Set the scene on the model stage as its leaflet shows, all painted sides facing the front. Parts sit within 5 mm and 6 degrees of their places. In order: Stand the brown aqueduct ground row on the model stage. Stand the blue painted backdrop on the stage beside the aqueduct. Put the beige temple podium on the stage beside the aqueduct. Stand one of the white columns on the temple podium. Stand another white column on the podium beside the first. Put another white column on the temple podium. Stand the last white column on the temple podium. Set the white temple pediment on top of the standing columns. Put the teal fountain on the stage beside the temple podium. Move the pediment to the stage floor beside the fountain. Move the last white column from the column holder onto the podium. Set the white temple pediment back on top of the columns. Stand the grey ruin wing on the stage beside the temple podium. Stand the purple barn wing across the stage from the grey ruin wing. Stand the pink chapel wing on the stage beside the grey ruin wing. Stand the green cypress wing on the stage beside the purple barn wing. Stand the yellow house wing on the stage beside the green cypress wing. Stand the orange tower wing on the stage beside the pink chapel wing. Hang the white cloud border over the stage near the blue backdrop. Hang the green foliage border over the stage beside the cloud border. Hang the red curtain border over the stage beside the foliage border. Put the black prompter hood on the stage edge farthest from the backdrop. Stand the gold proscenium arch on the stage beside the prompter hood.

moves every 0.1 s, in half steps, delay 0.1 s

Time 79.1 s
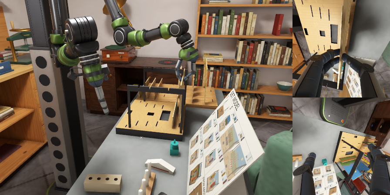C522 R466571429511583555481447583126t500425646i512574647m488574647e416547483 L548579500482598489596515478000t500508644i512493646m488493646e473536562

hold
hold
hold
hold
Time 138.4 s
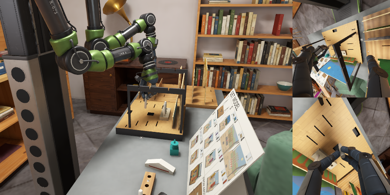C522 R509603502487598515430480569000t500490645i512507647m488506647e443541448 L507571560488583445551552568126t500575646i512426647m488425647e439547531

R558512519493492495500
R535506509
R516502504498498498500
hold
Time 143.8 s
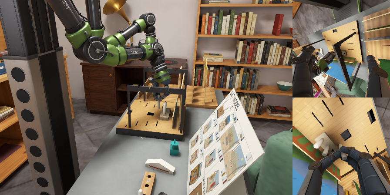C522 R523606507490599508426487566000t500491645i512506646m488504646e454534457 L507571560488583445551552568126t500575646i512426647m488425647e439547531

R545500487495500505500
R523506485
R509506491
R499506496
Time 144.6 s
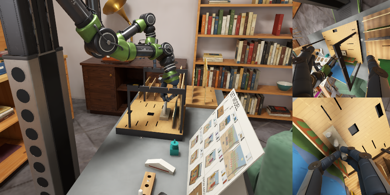C522 R530608506487599505426487566000t500491645i512506646m488504646e460529460 L507571560488583445551553568126t500575646i512426647m488425647e439547531

R498510498
R498510498
R496510497
hold
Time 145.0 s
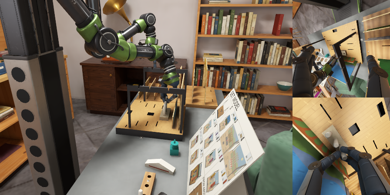C522 R531610506487599506426487566000t500491645i512506646m488504646e461529461 L507571559488583445551553568126t500575646i512426647m488425647e439547531

hold
R496504497
hold
hold
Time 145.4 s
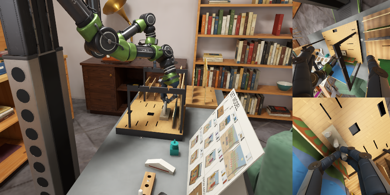C522 R531610506488599506426487566000t500491645i512506646m488504646e461529461 L507571560488583445551553568126t500575646i512426647m488425647e439547531

Rt500509496i500493497m500494497
Rt500518491i500486493m500487493
Rt500526484i500479489m500480489
Rt500523486
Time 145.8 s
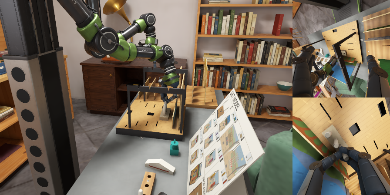C522 R531611506487599505426487566000t500497642i512501644m488501644e461529461 L507571560488583445551553568126t500575646i512426647m488425647e439547531

Rt500520487
Ri500484491
hold
Rt500498502i500505501
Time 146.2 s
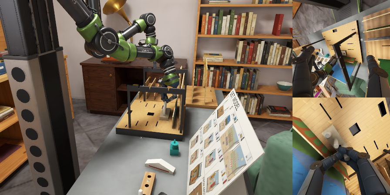C522 R530611506487599505426487566000t500498642i512501644m488500644e461529461 L507571560488583445551553568126t500575646i512426647m488425647e439547531

Rt500482504i500511501
Ri500516505
Ri500520507
Ri500521505
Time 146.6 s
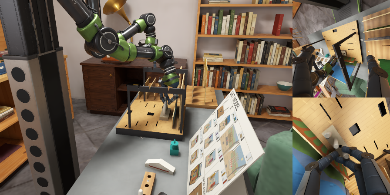C522 R530611506487599505426487566004t500481645i512516648m488489638e461529461 L507571560488583445551553568126t500575646i512426647m488425647e439547531

Rt500498500i500520503
Ri500516500
Ri500515499
Ri500514498
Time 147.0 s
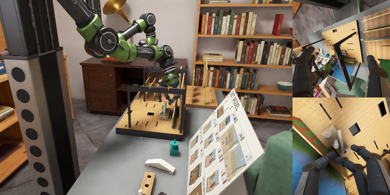C522 R530611506487599505426487566016t500479646i512537651m488487637e461529461 L507571560488583445551553568126t500575646i512426647m488425647e439547531

Ri500514498
Ri500514497
Ri500513497
hold
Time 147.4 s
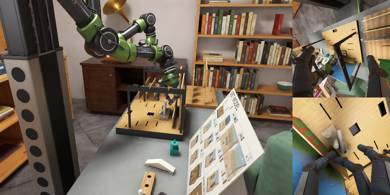C522 R530611506487599505426487566024t500479646i512553648m488487637e461529461 L507571560488583445551553568126t500575646i512426647m488425647e439547531

hold
R500498500
R502498502
hold
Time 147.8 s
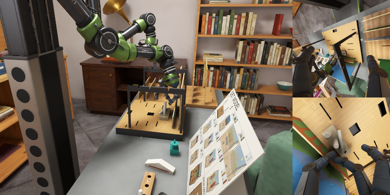C522 R531611506487599505426487566026t500479646i512558647m488486637e461528461 L507571559488583445551553568126t500575646i512426647m488425647e439547531

hold
hold
hold
Rt500501500i500492500m500533510
Ri500488500
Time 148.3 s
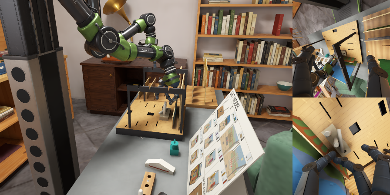C522 R531611506487599505426487566027t500479646i512556647m488491639e462528461 L507571560488583445551553568126t500575646i512426647m488425647e439547531

Ri500488500
Ri500488500
Ri500488500
Ri500488500
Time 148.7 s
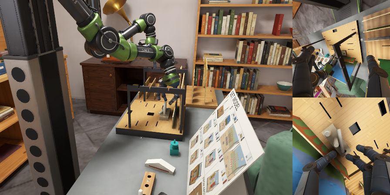C522 R531611506487599505426487566033t500480646i512541647m488519647e462528461 L507571560488583445551553568126t500575646i512426647m488425647e439547531

Ri500488500
Ri500488500
Ri500488500
Ri500492500
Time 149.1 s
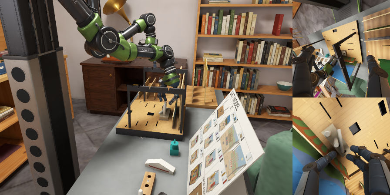C522 R531611506487599505426487566026t500480646i512527647m488519647e462528461 L507571560488583445551553568126t500575646i512426647m488425647e439547531

Rt500506498i500499499m500496499
Rt500501500i500497500m500501500
R498490500t500499500i500496500m500501500
R498476500
